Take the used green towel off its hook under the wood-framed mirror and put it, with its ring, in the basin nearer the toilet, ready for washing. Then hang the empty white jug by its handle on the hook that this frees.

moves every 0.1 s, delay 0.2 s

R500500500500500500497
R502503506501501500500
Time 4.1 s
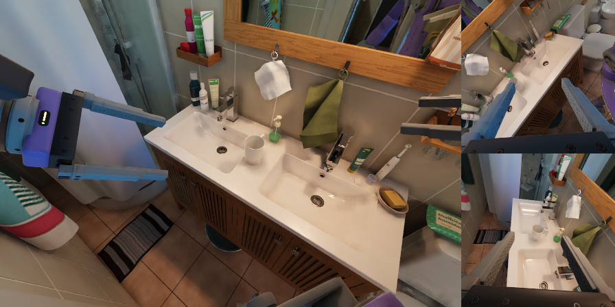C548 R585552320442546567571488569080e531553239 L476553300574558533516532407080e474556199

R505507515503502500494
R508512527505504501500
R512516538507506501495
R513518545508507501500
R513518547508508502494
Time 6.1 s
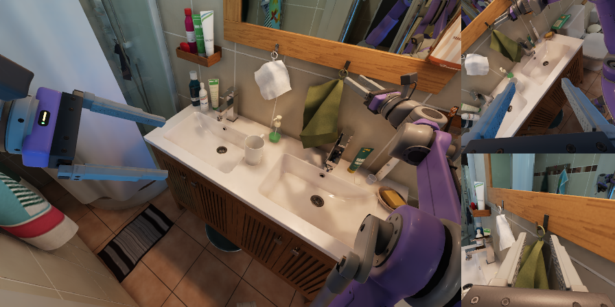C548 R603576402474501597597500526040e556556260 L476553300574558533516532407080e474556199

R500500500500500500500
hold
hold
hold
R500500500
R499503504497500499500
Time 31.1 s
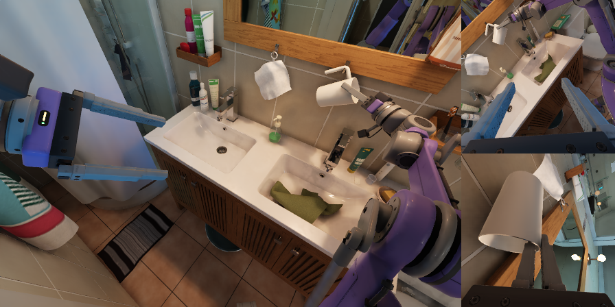C548 R600584403459493591422452461008e563561269 L476553300574558533516532407080e474556199

hold
hold
R500500500500500500520
hold
hold
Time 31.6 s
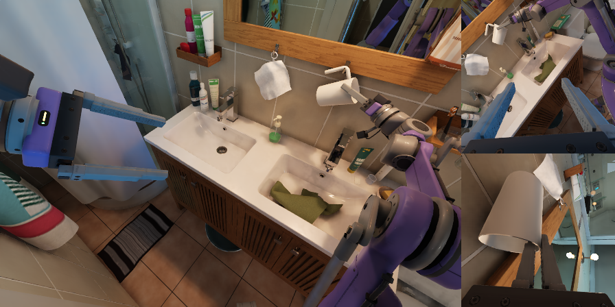C548 R600584404457490590421456458008e565562270 L476553300574558533516532407080e474556199

hold
hold
hold
R500500499
R504501492
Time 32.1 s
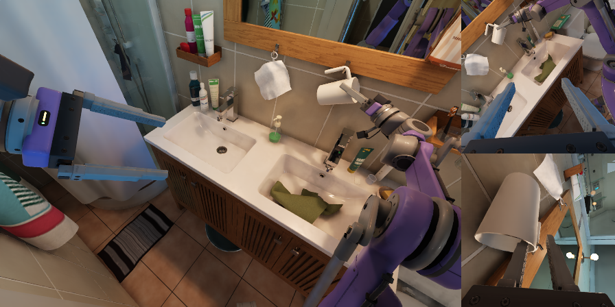C548 R600584404457490590421456458028e565562270 L476553300574558533516532407080e474556199

R508502483
R511503477
R511503473500500500511
R503503469
R493502465500500500529
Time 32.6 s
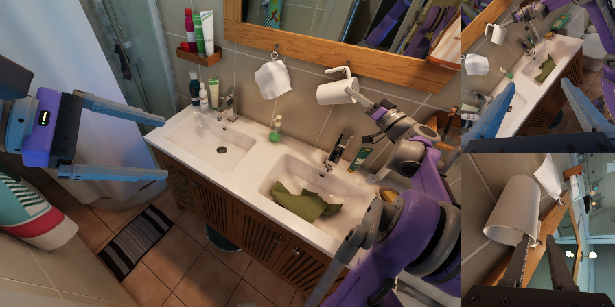C548 R603585398457490590421456458028e564561268 L476553300574558533516532407080e474556199

R481502463
R472501464500500500527
R470501466
R472501469500499500509
R478501476
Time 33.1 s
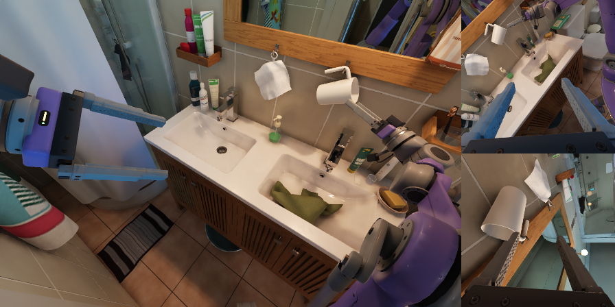C548 R597586379458490590421455458071e555555256 L476553300574558533516532407080e474556199

R485501484
R493501492
hold
hold
hold
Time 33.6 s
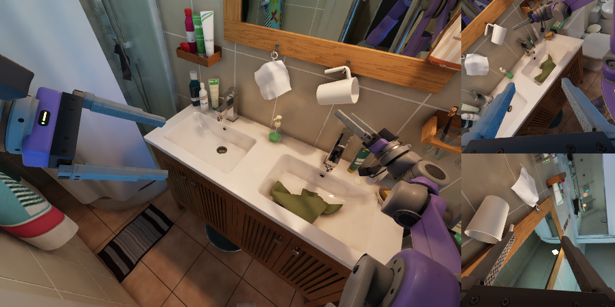C548 R587587368457490590421455458080e546553247 L476553300574558533516532407080e474556199

hold
hold
hold
R500500500
hold
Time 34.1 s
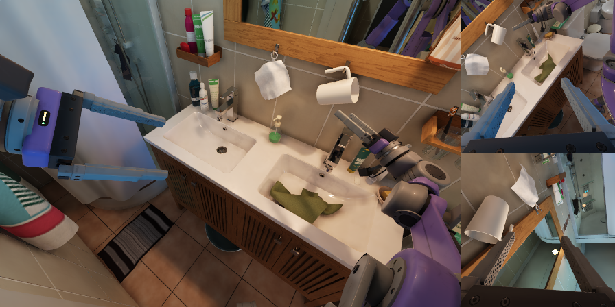C548 R587587368457490590421455457080e546553247 L476553300574558533516532407080e474556199

hold
hold
hold
hold
